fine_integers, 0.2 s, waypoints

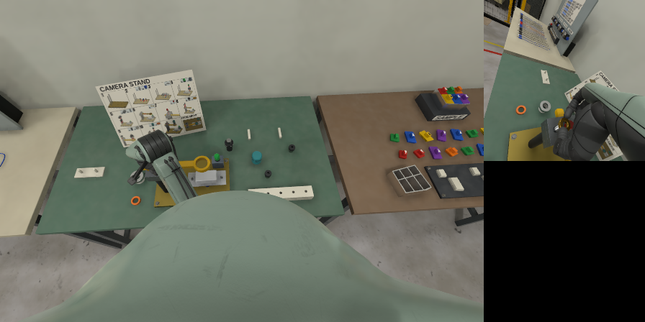R 486 305 231, 0 0 -100, 65 76 0, 11, tips 22 34 129, 24 75 131, 8 53 81, -14 50 72. Base. Camera 96 -4 942, 49 -3 -87, -6 -100 0
48605,30508,23126,10823,29479,-67,1091,2213,3434,12917,2350,7536,13090,821,5333,8053,-1379,5027,7173,0,0,0

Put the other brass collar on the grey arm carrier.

48516,30622,22516,10819,29477,-71,822,2206,3541,12821,2378,7225,12975,821,5233,8153,-1379,4927,7273,4,0,-1
